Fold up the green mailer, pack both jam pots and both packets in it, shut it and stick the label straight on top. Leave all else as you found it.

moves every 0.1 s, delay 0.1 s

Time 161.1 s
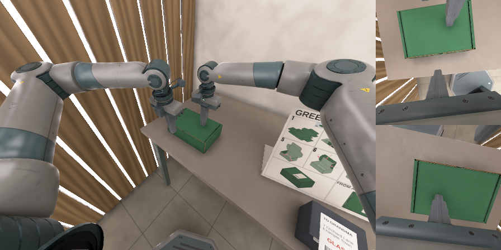C543 R516611373500600500422500562000e582532321 L479601352509599511578500438000e389539341 E513542

R501468499
R500460498
R501467498 L501499498
hold
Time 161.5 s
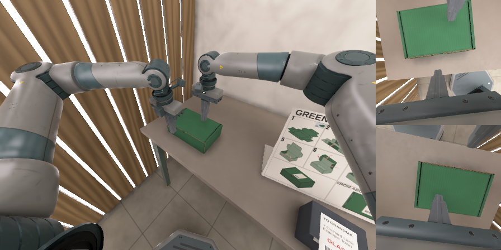C543 R516600373500600500422500562000e582526320 L479601352509599511578500438000e389539341 E513542

hold
hold
R500499499
B500500499
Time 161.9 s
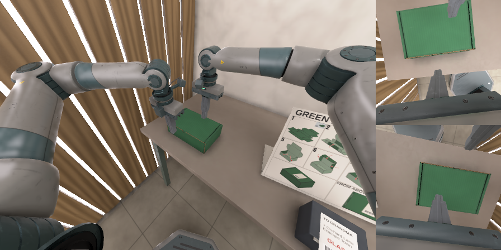C543 R516599373500600500422500562000e582526319 L479602352509599511578500438000e389539341 E513542

B496503493
B489509482
B480516468
B473523456
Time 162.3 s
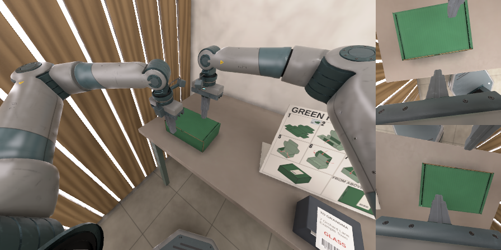C543 R515599373500600499422500562000e581526319 L479602351509599511578500438000e388539340 E513542

B467528446
B463532437
B459536430
B457538426
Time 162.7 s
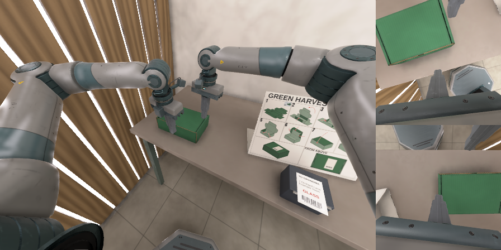C543 R516598373500600500422500562000e581526319 L479601351509599511578500438000e389539341 E513542

B457539425
B457539426
B459537428
B462533434
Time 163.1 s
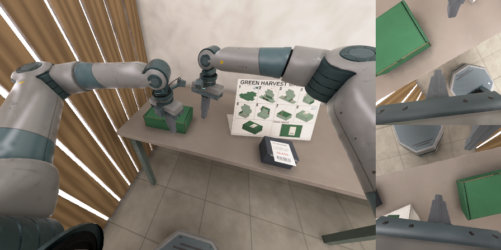C542 R516598374500600500422500562000e582526320 L479602352509599511578500438000e389539341 E513542

B467529442
B472524452
B479518464
B486511477
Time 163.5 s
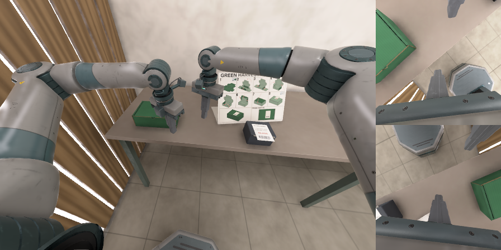C542 R516598374500600500422500562000e582526320 L480602352509599511578500438000e390539341 E513542

B494505490
hold
hold
hold
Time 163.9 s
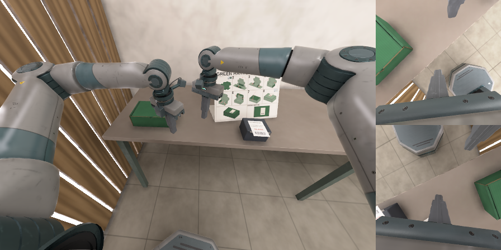C543 R516599374500600500422500562000e582526319 L480602352509599511578500438000e389539341 E513542

hold
hold
hold
hold
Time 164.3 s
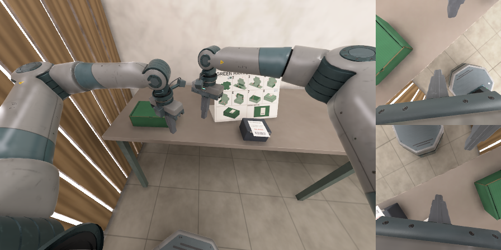C543 R516598373500600500422500562000e582526320 L479601352509599511578500438000e389539341 E513542

hold
R506489497 L498489502
R512480494501500502500 L492479507
R526479491506503509500e546487481 L479475520499499501500
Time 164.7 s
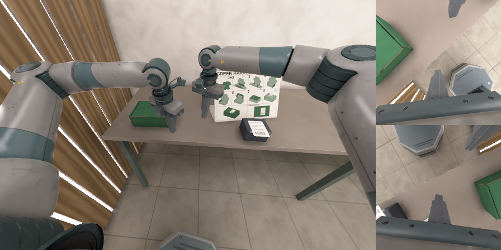C543 R517596373499600500422500562000e584524318 L478599353509599511578500438000e388538340 E513542

R539485487512505517510e580495466 L466479533499497501510
R551492484515507523508e601503451 L457487543498496502507
R557497480516507525500e606517440 L453493547498496502500
R559500479516507526508e601525431 L451497548498497502505
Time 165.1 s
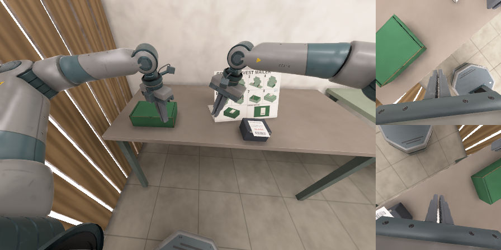C543 R533592369477596517429472565006e614523304 L465593366507599509580499441004e380538335 E513542

R560501478517507526500e594533422 L449499550498497502500
R562500478517507526511e585537413 L447500551498496502504
R564499478517507526500e574545408 L446500552498496503500
R567499478517507527508e562551403 L445500553499496503504
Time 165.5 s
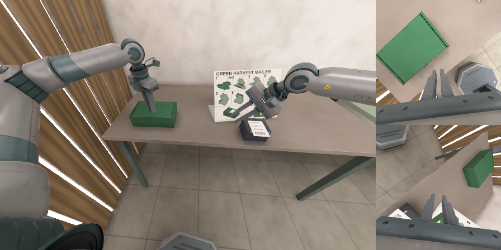C543 R554592361452579539449439561022e646536274 L447593385505600505583498444012e375540332 E513542

R569498477518507528500e551555397 L444500555499496503500
R567499477518507527508 L446500553499496503504
R558499481516507523500 L454499545499497502500
R547500485513506519500 L462500537499498502500
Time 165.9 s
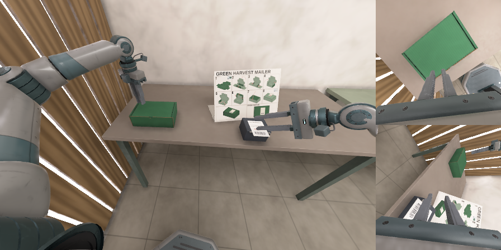C542 R577592354435550557478415548038e660553240 L428593403503600502585499448020e376540334 E513542

R539501488511505516500 L468500532500498502500
R536507489510505515509 L469500531500498502505
R534519489509504513500e501519471 L468499532500497502500
R530531489508503510505e500517479 L467499533499497502505
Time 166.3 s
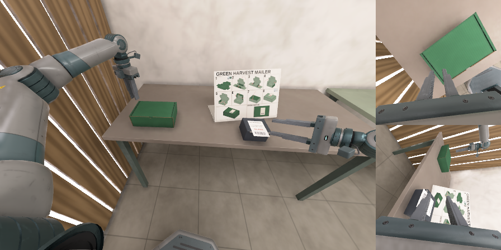C542 R590595350431530566497408539047e662562225 L417593414502600501587499450025e381540337 E513542

R521535493505502506500e499515491 L471499529
R511532496503501503500 L478500522500499502500
R502520498 L487499512
R499509498
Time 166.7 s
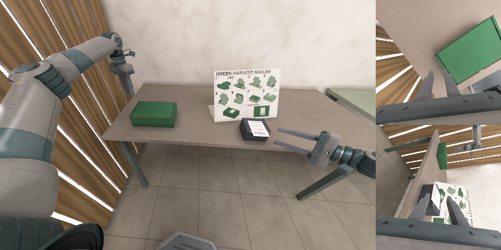C543 R596607348431523569503406534052e661567222 L408593423501600500588499452030e388539341 E513542

hold
hold
hold
R486504512
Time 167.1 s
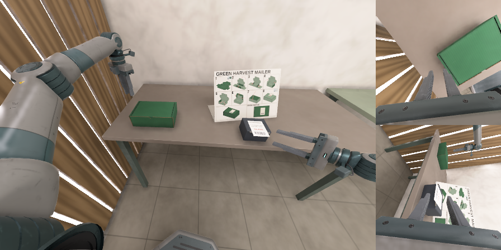C542 R596607348431523569503406534052e661567222 L408593423500600500587500452030e389539341 E513542

R474508524
R470509528
R477506522
R487502511
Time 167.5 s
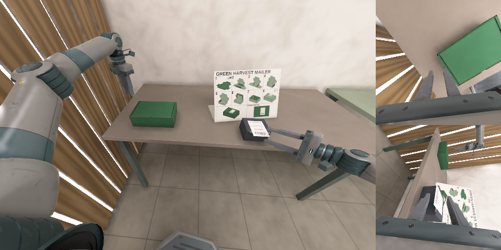C543 R587610356431523568503406534052e660571232 L408593423500600500587500452030e389539341 E513542

hold
hold
R500499499500500500460 L500499499
R500499500500500500460
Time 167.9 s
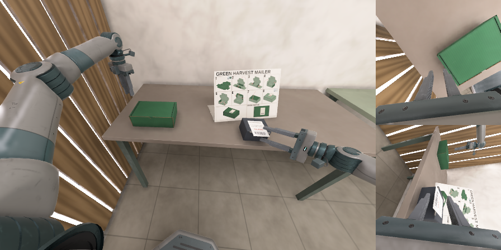C542 R586610357431523569503406534047e660572233 L408593423500600500587500452030e388539341 E513542

R500499500500500500460
R499499499500500500484
R500498499
R500490499
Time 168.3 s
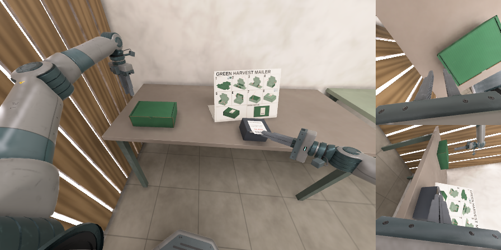C543 R586610358431523569503406534000e660572234 L408593423500600500587500452030e389539341 E513542

R500480501
R500468503
R500461505
R500457506
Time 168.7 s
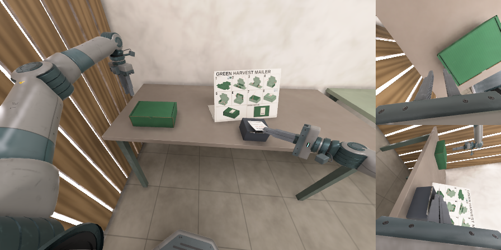C543 R586601359431523569503406534000e660567234 L408593423500600500587500452030e389539341 E513542

R500457506
R500461504
R500467502
R500479500
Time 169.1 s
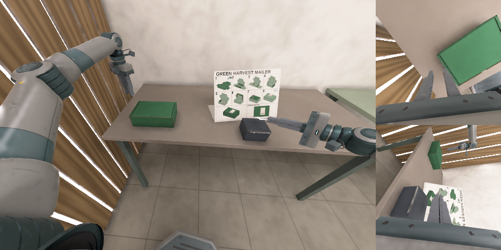C543 R586588361431523569503406534000e661560235 L408593423500600500587500452030e389539341 E513542

hold
hold
R500498499
hold
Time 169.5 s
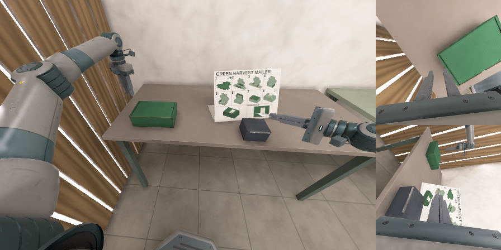C543 R586585361431523569503406534000e661559235 L408593423500600500587500452030e389539341 E513542

R497499500 L501499499
R482499504 L509499499
R464500510 L519499499
R443500516 L533500500500499500500e517497508
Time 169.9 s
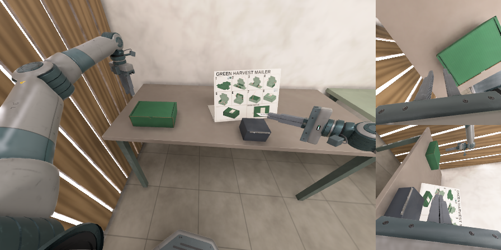C542 R581585362431523569503406534000e660558238 L411593424500600500587500452030e390539342 E513542

R430500520499500500500 L543500500
R422499522 L548499500
R421499523499500500500 L547499499
R420500522 L539499499
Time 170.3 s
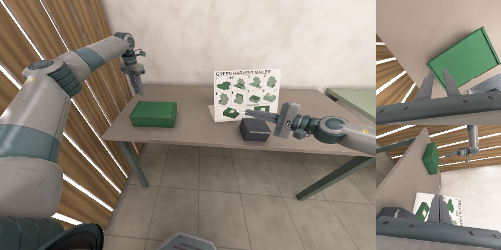C543 R556586370431523568503406535000e654550259 L426594424499600500588501452030e396539344 E513542

R420500522 L529499499
R420500522499499499500 L516499498
R421500522 L507499498
R421499523499500500500
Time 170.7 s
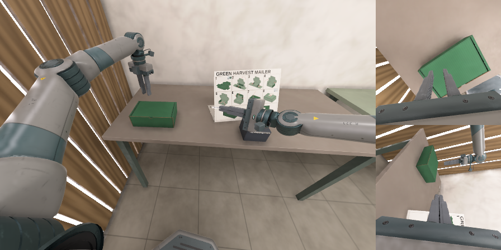C543 R528586379430524567503407536000e639540285 L434594424499600500588501452030e400539346 E513542

R420500522499500500500
R420500523
R421500522
R421499522499500500500e427494547
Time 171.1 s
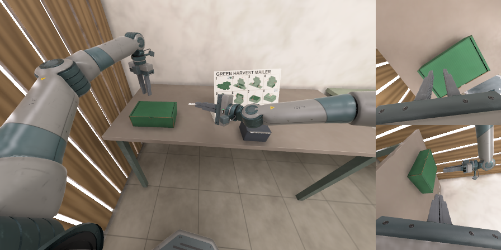C543 R500587387430525567502407537000e616536305 L434594424500600500588500452030e400539346 E513542

R421499522e426495541
R421499522e423496536
R422500522e422501531
R425500521499500501500e425504525
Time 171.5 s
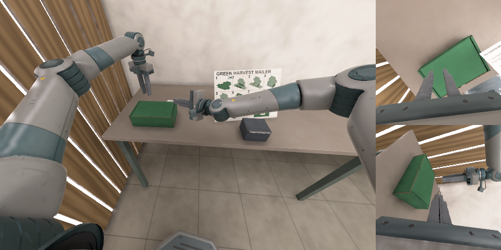C543 R472587395430526566502408538000e590534319 L434593423500600500588500452030e401538346 E513542

R432503520e431508519
R448508515
R465512510500500500500
R483510505
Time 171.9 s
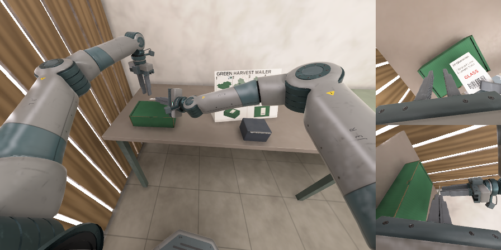C543 R452590401429526566502408539000e570537324 L435594423500600500588500452030e401538345 E513542

hold
hold
hold
hold
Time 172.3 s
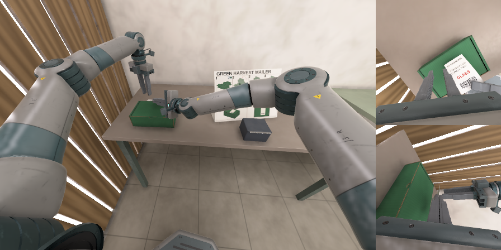C543 R450592402429526566502408539000e568538325 L435593423500600500588500452030e401538346 E513542

hold
hold
R502498499 L500498498
hold
hold
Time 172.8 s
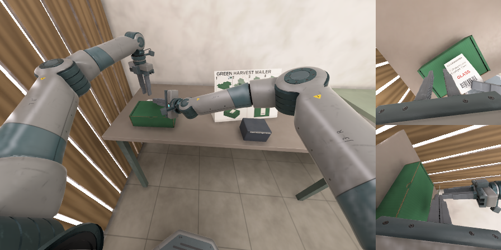C543 R450591402429526566502408539000e568538325 L434593423500600500588500452030e401538345 E513542

hold
R501508498 L518499495
R501517498 L534499491e516500507
R501520498 L546501489e520499507
R502517499 L543504489
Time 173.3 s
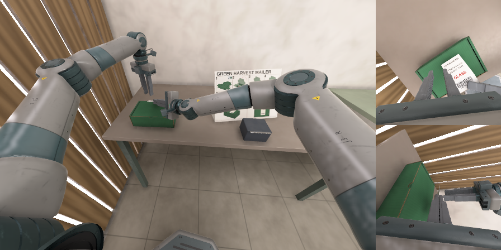C543 R450595402429526566502408539000e569543325 L441594422500600500588500452030e404538347 E513542

R501514497 L529510491
R500513495 L514515493
R499513494 L503521496
R500513493 L500525498
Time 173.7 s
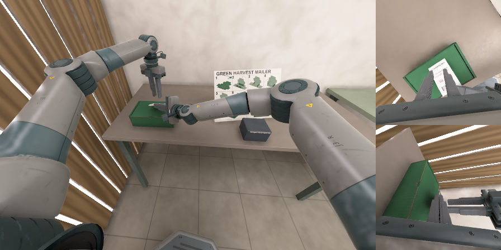C543 R450600401429526566502408539000e568547325 L450597419499600500588501452030e405540347 E513542

R500513494498500500500 L500526498
R501511495496500500500 L501527498
R501509496494500501500 L501524499
R501505496493500501500 L501520499
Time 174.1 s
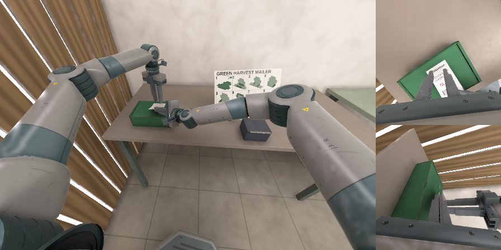C543 R450605400429528565502409542000e568550325 L450607419500600500588500452030e404546347 E513542

R501502497 L501512499
R501499498497500500500 L501504498
L500497494
R500499498 L500491490e496493498
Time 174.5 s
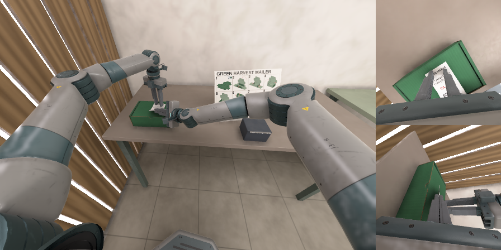C543 R450607400429531563503412547000e568549326 L450611419500600500588500452029e404547348 E513542

L500489481
L499492475
L499502477
R501498499500500500513 L499511484
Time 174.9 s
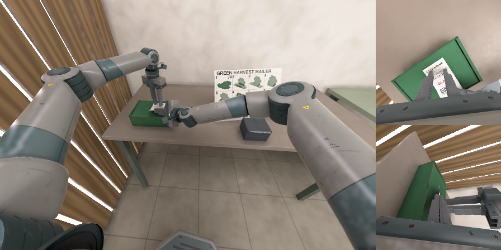C543 R450606399429531563503412547000e568548326 L450608413500600501588501452030e397544345 E513542

R501496500 L501511492
R501493499 L501507496
hold
R502494496
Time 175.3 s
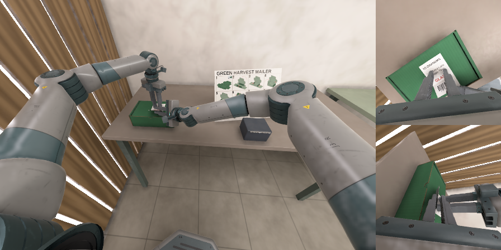C543 R450605400429532563503412547013e568546326 L450610411500600501588501452030e396546344 E513542

R509498492
R517498485e516497498
R526497477e528493495
R531494472500500500512e534490493 L500502498
